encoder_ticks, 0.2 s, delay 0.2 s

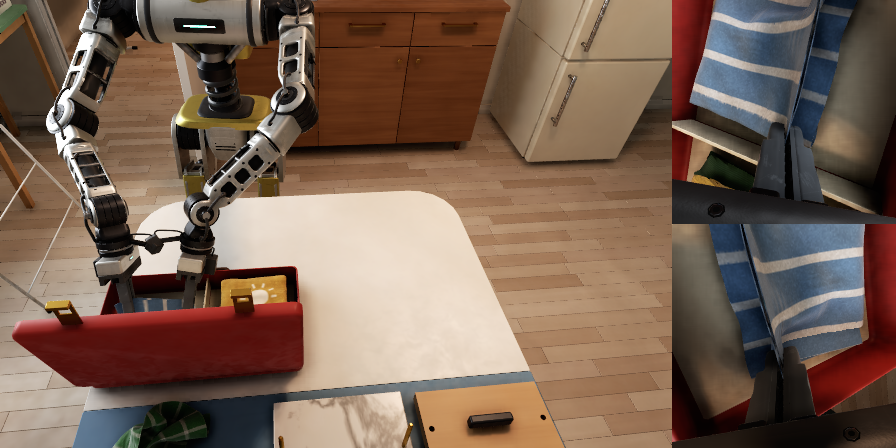R joints 55 13 -65 54 41 -56 -57, 633 -99 52, 46 11 -88, 88 9 47, 2. L joints 75 7 -111 53 68 -38 -23, 619 22 51, 48 -17 -86, -88 -9 -47, 2. Torso joints 473. Base. Camera 1200 312 841, -73 2 -68, 0 100 3
2678,2201,1312,2664,2519,1408,1401,2,2899,2123,785,2649,2816,1614,1790,2,473,0,0,2048

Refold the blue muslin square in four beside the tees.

2674,2197,1308,2658,2512,1411,1403,0,2893,2124,780,2656,2795,1621,1811,4,473,0,0,2048
